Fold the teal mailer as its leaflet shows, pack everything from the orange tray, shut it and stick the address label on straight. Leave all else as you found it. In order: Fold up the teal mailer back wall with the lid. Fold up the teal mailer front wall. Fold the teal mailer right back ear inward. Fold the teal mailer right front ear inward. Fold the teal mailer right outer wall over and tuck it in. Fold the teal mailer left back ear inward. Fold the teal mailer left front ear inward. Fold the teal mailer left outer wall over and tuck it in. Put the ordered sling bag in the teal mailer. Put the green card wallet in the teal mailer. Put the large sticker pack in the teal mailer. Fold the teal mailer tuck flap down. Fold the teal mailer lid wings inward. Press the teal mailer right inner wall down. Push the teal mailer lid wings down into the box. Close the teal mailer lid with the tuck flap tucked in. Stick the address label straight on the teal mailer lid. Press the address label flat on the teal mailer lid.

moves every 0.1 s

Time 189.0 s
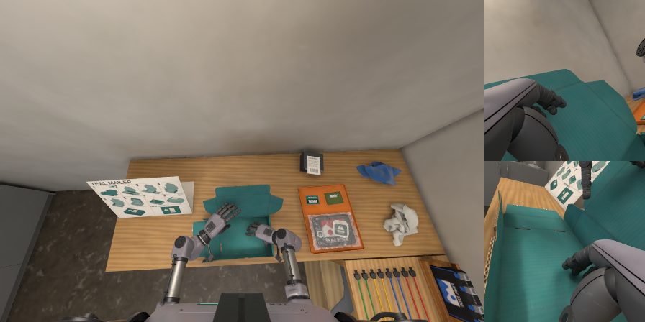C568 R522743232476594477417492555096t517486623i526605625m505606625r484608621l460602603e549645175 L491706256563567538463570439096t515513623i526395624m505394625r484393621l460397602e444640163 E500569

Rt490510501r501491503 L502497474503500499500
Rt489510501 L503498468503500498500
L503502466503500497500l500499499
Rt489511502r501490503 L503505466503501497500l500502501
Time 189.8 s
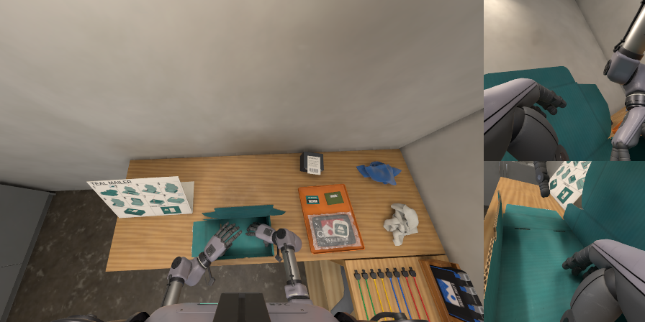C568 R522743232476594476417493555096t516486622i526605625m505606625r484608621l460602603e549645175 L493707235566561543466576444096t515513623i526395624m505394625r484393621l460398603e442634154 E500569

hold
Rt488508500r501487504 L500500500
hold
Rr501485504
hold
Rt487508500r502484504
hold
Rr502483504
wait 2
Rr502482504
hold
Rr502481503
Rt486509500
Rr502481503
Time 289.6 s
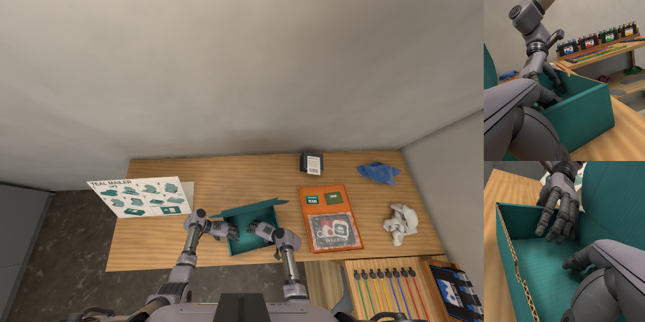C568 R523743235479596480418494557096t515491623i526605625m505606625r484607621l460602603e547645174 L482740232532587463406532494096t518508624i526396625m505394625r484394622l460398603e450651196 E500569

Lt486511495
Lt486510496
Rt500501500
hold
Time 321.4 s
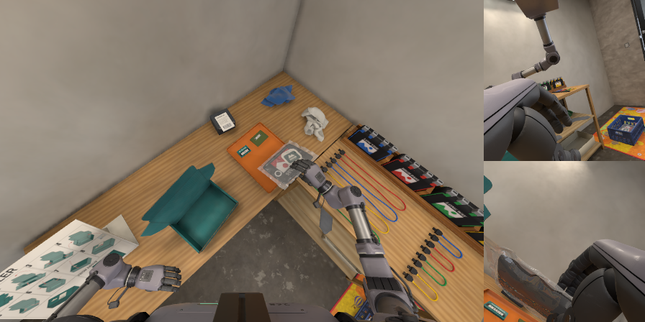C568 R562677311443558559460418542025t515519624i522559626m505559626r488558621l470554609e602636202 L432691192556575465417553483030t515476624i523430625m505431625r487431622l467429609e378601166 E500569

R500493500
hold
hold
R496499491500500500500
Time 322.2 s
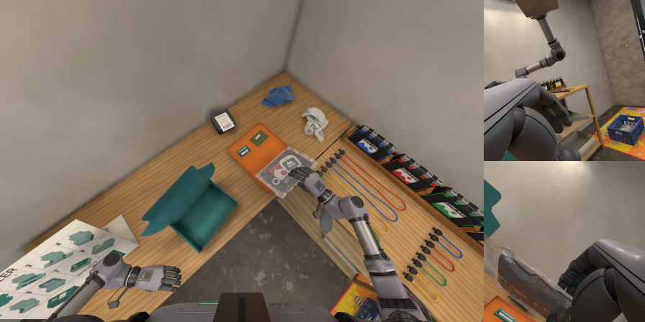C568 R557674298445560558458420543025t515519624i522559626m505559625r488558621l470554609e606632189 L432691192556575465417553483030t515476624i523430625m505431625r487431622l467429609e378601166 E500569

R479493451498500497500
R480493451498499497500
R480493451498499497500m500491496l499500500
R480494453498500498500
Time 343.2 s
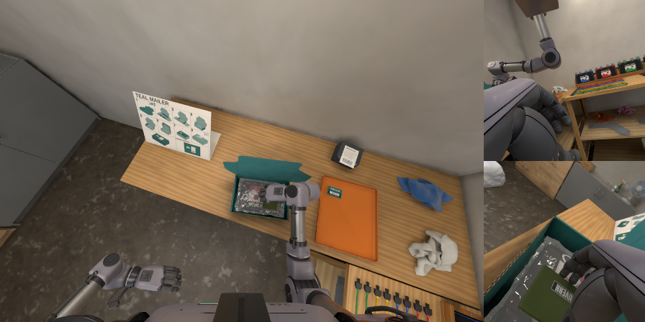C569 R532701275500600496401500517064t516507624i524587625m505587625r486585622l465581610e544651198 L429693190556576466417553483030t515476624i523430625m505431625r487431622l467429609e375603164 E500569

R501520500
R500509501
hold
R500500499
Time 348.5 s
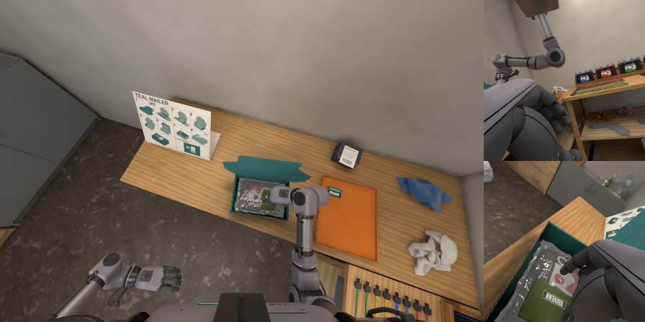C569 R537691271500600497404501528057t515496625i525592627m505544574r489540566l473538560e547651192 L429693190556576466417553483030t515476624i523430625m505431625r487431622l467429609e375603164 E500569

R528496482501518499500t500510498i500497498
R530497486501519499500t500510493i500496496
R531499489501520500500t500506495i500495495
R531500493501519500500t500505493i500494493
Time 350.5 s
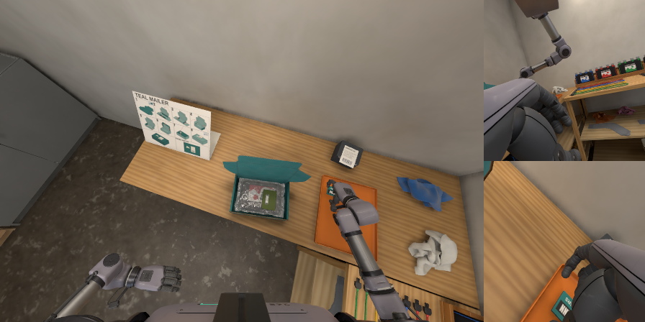C569 R608700284500600500518500598037t515510616i524582617m505543574r489540566l473538559e600633180 L429693190556576466417553483030t515476624i523430625m505431625r487431622l467429609e375603164 E500569

R530504514500520500500
R529504513500520500500
R525503510500517499500
R518502507500513499500
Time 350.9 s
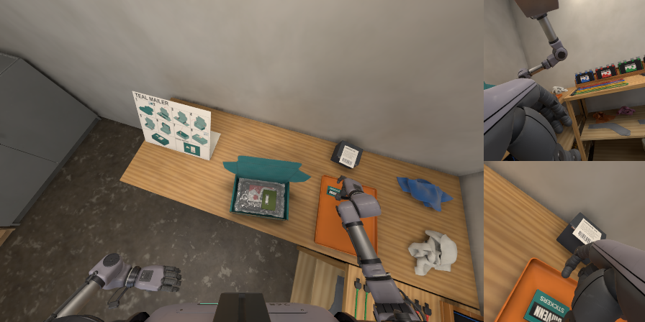C569 R619701289500600500543500590037t515510616i524582617m505543574r489540566l473538559e600636187 L429693190556576466417553483030t515476624i523430625m505431625r487431622l467429609e375603164 E500569

R511501504500508500500
R505500501
R502500500500501499500
hold
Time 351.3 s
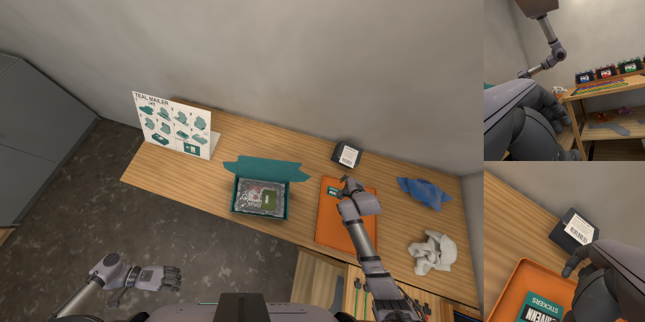C569 R621701290500600500548500588037t515510616i524582617m505543574r489540566l473538559e600636188 L429693190556575466417553483030t515476624i523430625m505431625r487431622l467429609e375603164 E500569

hold
R500507499501499500500
R502516498
R502524497501498500500
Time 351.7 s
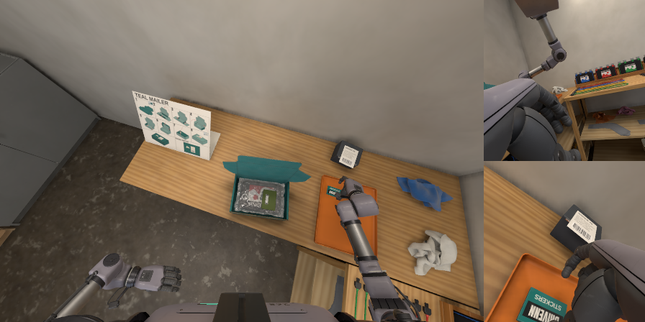C569 R622706289500600501547499588037t515510616i524582617m505543574r489540566l473538559e598637189 L429693190556576466417553483030t515476624i523430625m505431625r487431622l467429609e375603164 E500569

R503528498501498499500
R502525498501499499500
R501520499
R500515500
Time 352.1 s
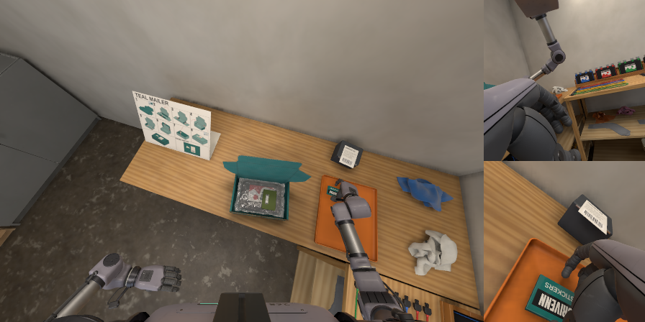C569 R623716289501600502546498589037t515510616i524582617m505543574r489540566l473538559e593641191 L429693190556576466417553483030t515476624i523430625m505431625r487431622l467429609e375603164 E500569

R500512500
R500507500
R500502500500499500500
hold
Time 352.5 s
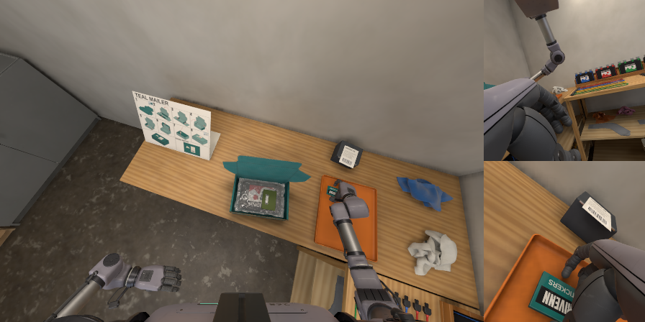C569 R623718289501600502545498589038t516510615i524582617m505543574r489540566l473538559e592642192 L429693190556576466417553483030t515476624i523430625m505431625r487431622l467429609e375603164 E500569

Rt500501500
Rt500502498i500499498
R500503499t500505493i500496493
R500504500t500505494i500496494
R500503500t500505496i500496496
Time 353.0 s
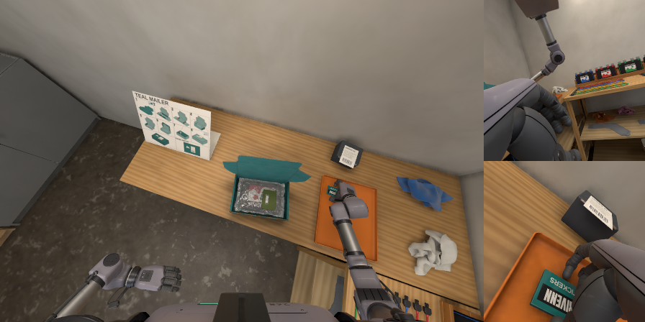C569 R623719289501600502545498589031t516515610i524578611m505543574r489540566l473538559e591642193 L429693190556576466417553483030t515476624i523430625m505431625r487431622l467429609e375603164 E500569

R500503500t500505499i500495499
R500504500
R500504500t500504500i500499500
Rt500507499i500497499m500500498r500500498l500500498
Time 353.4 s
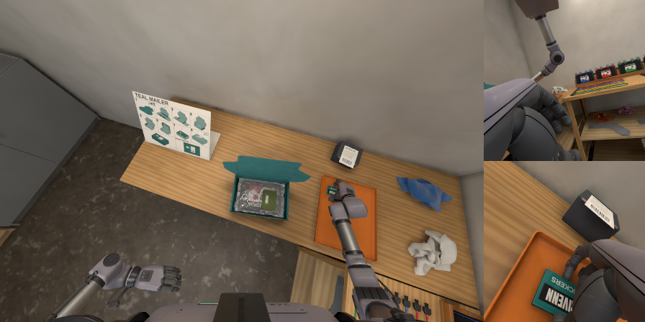C569 R623720289501600502545498589028t515516608i524576610m505543574r489540566l473538559e591642193 L429693190556575466417553483030t515476624i523430625m505431625r487431622l467429609e375603164 E500569

Ri500496499m500500497r500500497
Rm500500497r500500497l500500497
Rm500500497r500500497
Rt501506500m500500497r500500497l500500498
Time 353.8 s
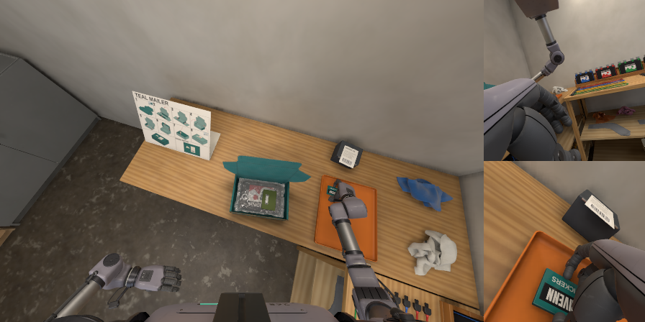C569 R623720289501600502545498589027t515517608i524576609m505543571r489540563l473538557e591642193 L429693190556575466417553483030t515476624i523430625m505431625r487431622l467429609e375603164 E500569

Rm500500497r500500497l500500498
hold
Rm500500497r500501498l500501498
R500500499
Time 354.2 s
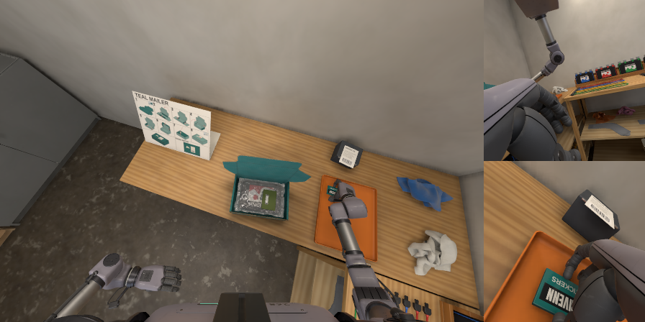C569 R623720289501600502545498589027t515517608i524576609m505543567r488541559l473538554e591642193 L429693190556575466417553483030t515476624i523430625m505431625r487431622l467429609e375603164 E500569

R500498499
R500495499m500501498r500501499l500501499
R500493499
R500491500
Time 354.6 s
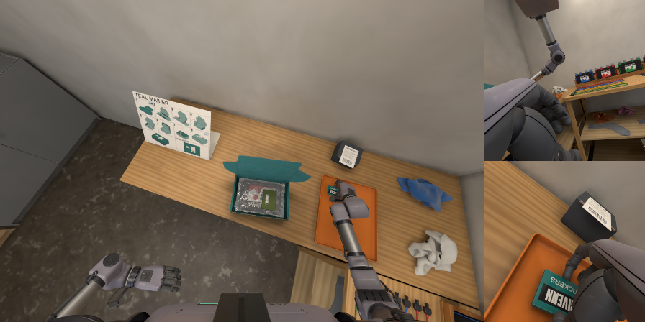C569 R623718288501600502545498589027t515518609i524576610m505544564r488542557l472539553e592641192 L429693190556576466417553483030t515476624i523430625m505431625r487431622l467429609e375603164 E500569

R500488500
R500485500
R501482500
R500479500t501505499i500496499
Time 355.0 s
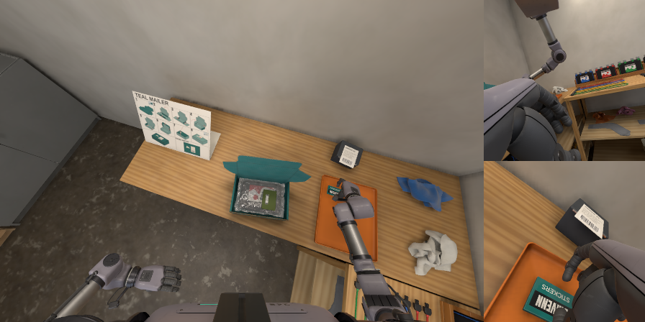C569 R623711288501600502545498589021t516523608i523572609m505544564r488542557l472539553e595639190 L429693190556575466417553483030t515476624i523430625m505431625r487431622l467429609e375603164 E500569

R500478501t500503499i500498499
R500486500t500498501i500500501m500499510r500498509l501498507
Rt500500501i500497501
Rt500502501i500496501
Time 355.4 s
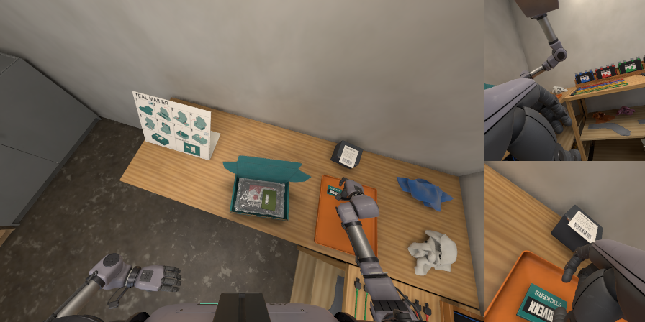C569 R623706289501600502545498589018t516523609i523570609m505543573r489540565l473537559e599637188 L429693190556576466417553483030t515476624i523430625m505431625r487431622l467429609e375603164 E500569

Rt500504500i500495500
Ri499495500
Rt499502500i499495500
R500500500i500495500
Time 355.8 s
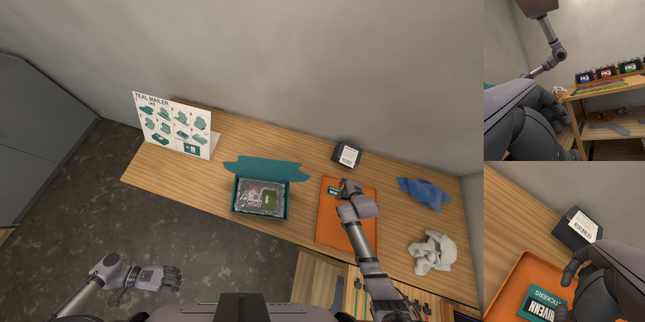C569 R623706289501600502545498589011t516527609i522563610m505543574r489540566l473537559e599637188 L429693190556576466417553483030t515476624i523430625m505431625r487431622l467429609e375603164 E500569

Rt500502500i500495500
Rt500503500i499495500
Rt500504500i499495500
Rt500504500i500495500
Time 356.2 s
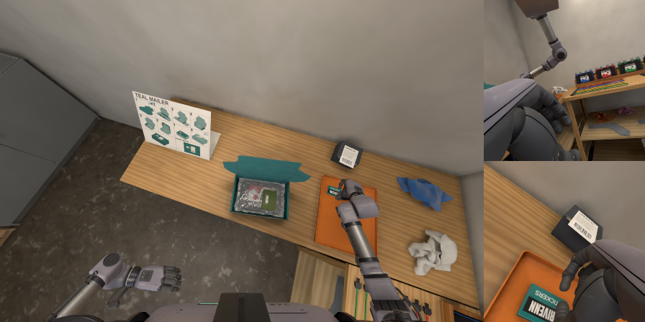C569 R623706289501600502545498589004t515531609i522557610m505543574r489540566l473537559e599637188 L429693190556576466417553483030t515476624i523430625m505431625r487431622l467429609e375603164 E500569

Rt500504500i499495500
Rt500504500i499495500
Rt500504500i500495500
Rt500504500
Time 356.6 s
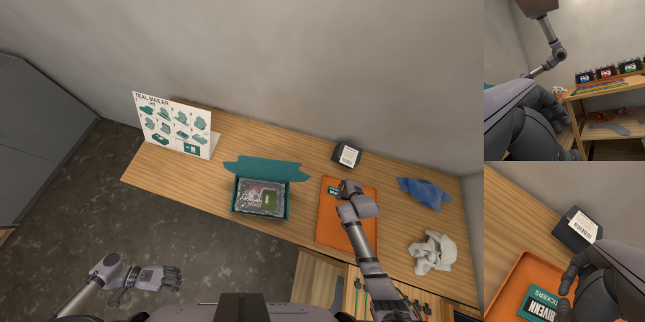C569 R623706289501600502545498589000t515535609i521551610m505543574r489540566l473537559e599637188 L429693190556576466417553483030t515476624i523430625m505431625r487431622l467429609e375603164 E500569

R500501500t500500499i501507500
R500503500t500495499i501511500
R500505500t500491500i501513500
R501506501t500490501i501511500
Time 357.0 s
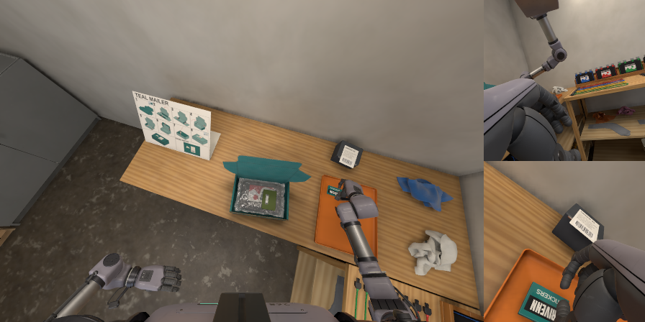C569 R623707288501600502545498589008t515530608i522563610m505543574r489540566l473537559e598637188 L429693190556576466417553483030t515476624i523430625m505431625r487431622l467429609e375603164 E500569

R501505501t500490500i501511500
R500505501t500490500i501511500
R500506500t500489501i501511501
R501506500500499500500t500489506i501511506
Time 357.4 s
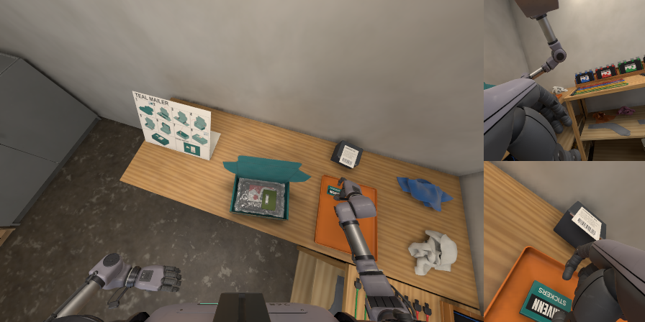C569 R623710289501600502545498589029t515517610i524577611m505543574r489540566l473537559e597638189 L429693190556576466417553483030t515476624i523430625m505431625r487431622l467429609e375603164 E500569

R501506500i500507506
R501506501
R500506501
R500505501t500499501
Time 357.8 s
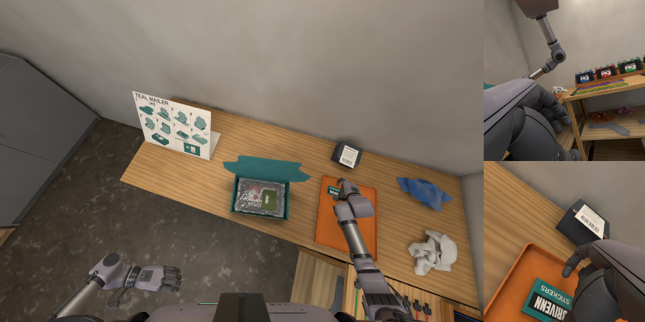C569 R623712289501600502544498590037t515511614i524582616m505543574r489540566l473537559e595639190 L429693190556576466417553483030t515476624i523430625m505431625r487431622l467429609e375603164 E500569

R501506500
R501506500
R500506501
R500506500
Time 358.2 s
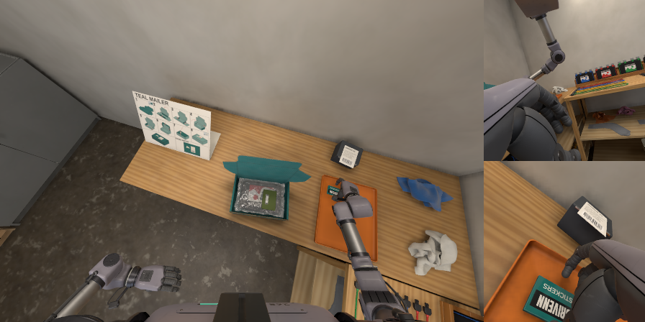C569 R623715289501600502544498590037t515510615i524582616m505543574r489540566l473537559e594640192 L429693190556576466417553483030t515476624i523430625m505431625r487431622l467429609e375603164 E500569

R500507500
R500507500
R500506500
R500505500
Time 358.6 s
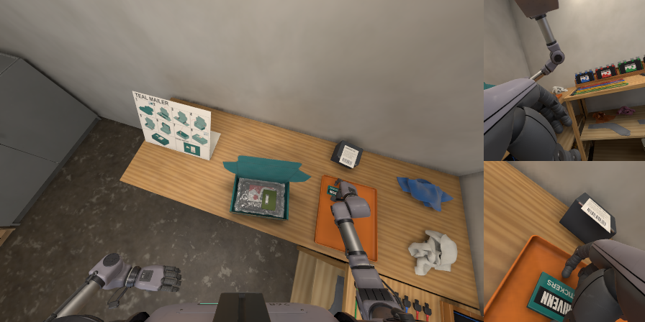C569 R623718289501600502544498590037t515510615i524582616m505543574r489540566l473537559e593641193 L429693190556576466417553483030t515476624i523430625m505431625r487431622l467429609e375603164 E500569

R500504500
R500503500
hold
hold
R500503499t500504497i500498497
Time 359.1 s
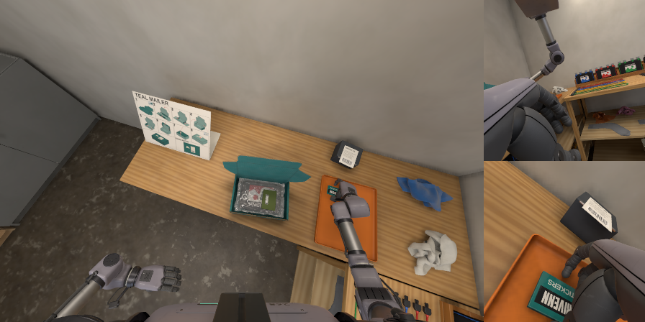C569 R624718289501600502544498590038t515510615i524582616m505543574r489540566l473537559e592641193 L429693190556576466417553483030t515476624i523430625m505431625r487431622l467429609e375603164 E500569

R500505499t501506494i500495494
R500506500t500505494
R499504500t500504497i500496497
R500503500t500504499i500496499
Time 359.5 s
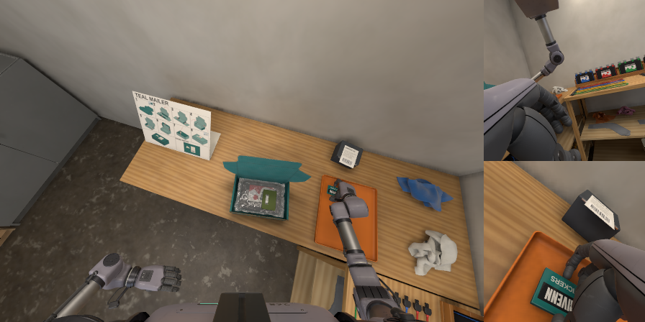C569 R623720289501600502544498590029t516516608i524577610m505543574r489540566l473537559e591642194 L429693190556576466417553483030t515476624i523430625m505431625r487431622l467429609e375603164 E500569

R500503500t500501500i500499500
R500503500t500503500i500498499m500500498r500500498l500501499
Rt500504500i500497499m500500497r500500497l500500497
Ri500496499m500500497r500500497
Rm500500497r500500497l500500498
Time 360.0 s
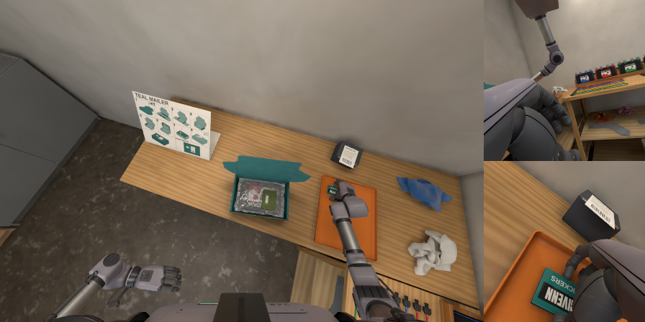C569 R623720289501600502544498590028t515516608i524576609m505543571r489540564l473537557e591642194 L429693190556575466417553483030t515476624i523430625m505431625r487431622l467429609e375603164 E500569

Rm500500497r500500497l500500498
hold
Rm500500497r500500497l500500498
hold
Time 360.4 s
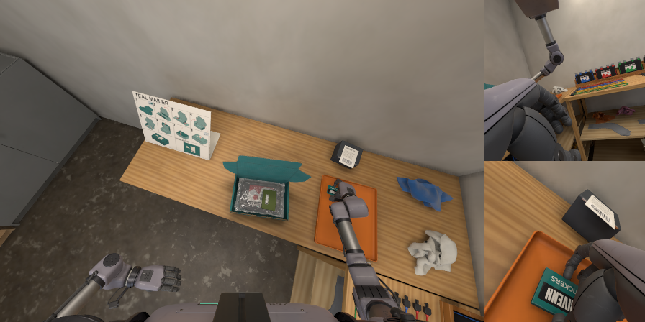C569 R623720289501600502544498590028t515516608i524576609m505543567r489540560l473538555e591642194 L429693190556575466417553483030t515476624i523430625m505431625r487431622l467429609e375603164 E500569

Rm500500497r500501498l500501498
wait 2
Rm500501499r500501499l500501499
hold
R500501499
R500500499
R500498499t501506500i500495500
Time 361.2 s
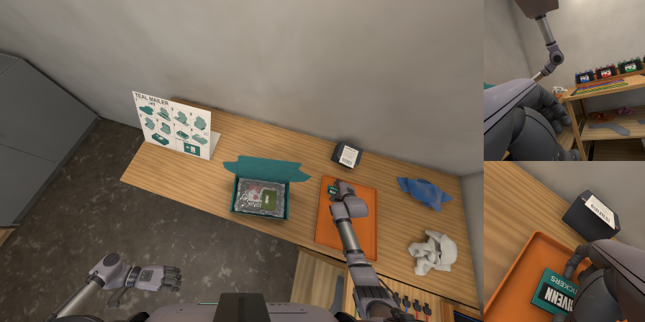C569 R623720289501600502544498590028t515517608i524576609m505544564r488542557l472539552e591642194 L429693190556576466417553483030t515476624i523430625m505431625r487431622l467429609e375603164 E500569

R500496500
R500495500
R500493500
R500492500
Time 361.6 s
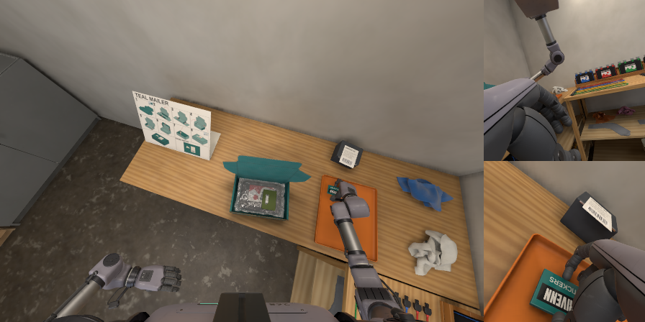C569 R623718289501600502544498590027t515518609i523576610m505544564r488542557l472539552e592641193 L429693190556576466417553483030t515476624i523430625m505431625r487431622l467429609e375603164 E500569

R500491500
R500490500
R500489500
R500488500
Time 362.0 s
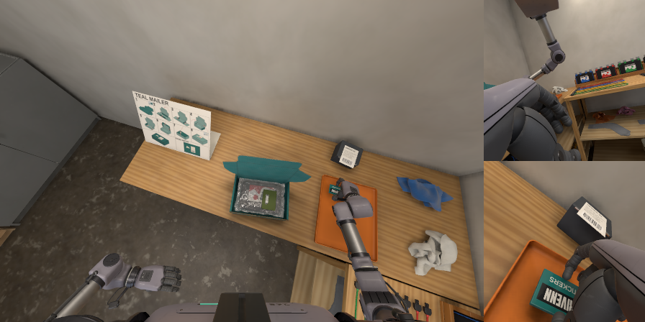C569 R623714289501600502544498590027t515518609i523576610m505544564r488542557l472539552e595640191 L429693190556576466417553483030t515476624i523430625m505431625r487431622l467429609e375603164 E500569

R500488500
R501492500
hold
hold
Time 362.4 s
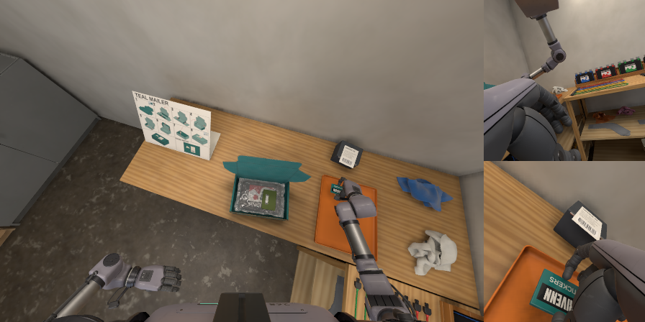C569 R624710289501600502544498590027t515518609i523576610m505544564r488542557l472539552e597638190 L429693190556576466417553483030t515476624i523430625m505431625r487431622l467429609e375603164 E500569

hold
R492497498500496500500
R484493496500492500500
R476489493500487500500
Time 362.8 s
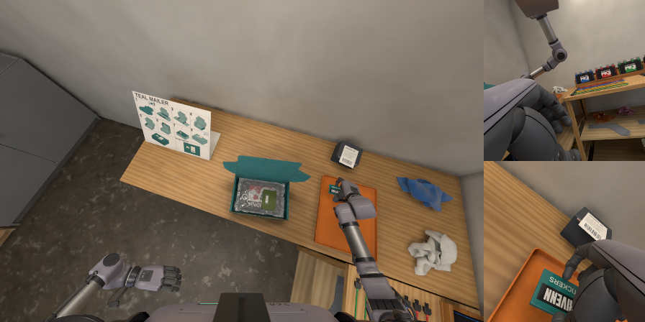C569 R619708288501600502536498593027t515518609i523576610m505544564r488542557l472539552e597638188 L429693190556576466417553483030t515476624i523430625m505431625r487431622l467429609e375603164 E500569

R470487491500484500500
R468487490500483500500
R466488489500482500500
R466489489500481500500
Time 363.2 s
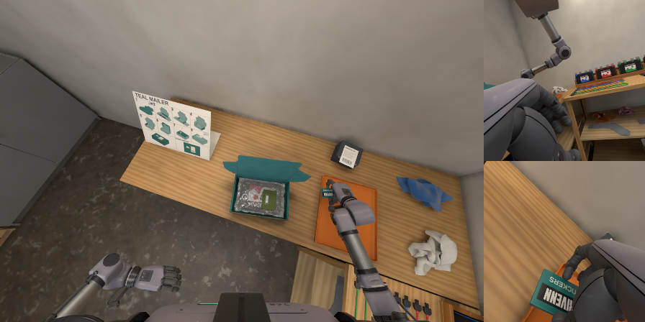C569 R605702284501600502511497599027t515518609i523576610m505544564r488542557l472539552e597636180 L429693190556575465417553483030t515476624i523430625m505431625r487431622l467429609e375603164 E500569

R467490489500481501500
R468491489500482501500
R468492489499481501500
R468493490499481501500
